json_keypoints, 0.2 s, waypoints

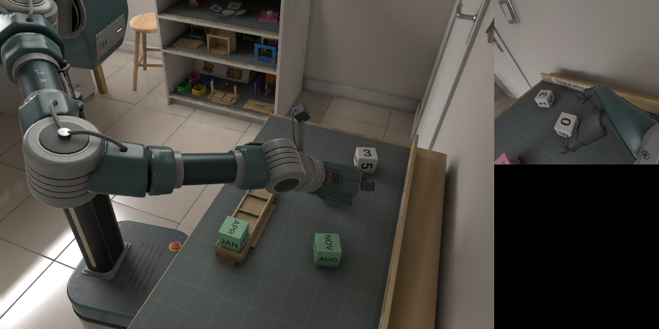R 653 -134 87, 0 67 -75, 100 1 0, 92, tips 15 -7 125, 24 100 126, 7 100 126, -10 41 66, -22 39 59. Base. Camera 606 -775 658, -17 74 -66, 97 23 1
{"arm": {"points": [653.0, -214.4, 176.9, 596.9, -134.9, 87.1, 708.7, -134.0, 87.6], "thumb": [14.9, -6.9, 124.6], "index": [24.2, 100.0, 125.7], "middle": [6.8, 99.8, 125.7], "ring": [-10.2, 40.6, 65.8], "little": [-21.7, 39.4, 59.3]}, "base": [0.0, 0.0, 0.000]}

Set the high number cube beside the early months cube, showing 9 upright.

{"arm": {"points": [655.1, -196.5, 141.7, 612.1, -117.9, 51.1, 697.9, -117.1, 51.6], "thumb": [15.0, 6.5, 124.0], "index": [23.5, 84.6, 124.9], "middle": [6.1, 84.2, 124.7], "ring": [-10.3, 40.4, 64.9], "little": [-20.9, 39.3, 57.6]}, "base": [0.1, -0.2, 0.000]}
